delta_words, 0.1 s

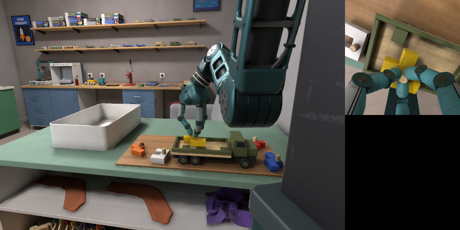R 69 222 611, -1 100 -4, 95 0 -32, 8, tips 0 -10 152, 11 6 152, -12 7 152. Base. Camera 329, 0 26 97, 100 1 0

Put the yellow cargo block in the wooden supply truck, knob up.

R away 2 tipaway 0 close 8t500515492i481489488m520488487
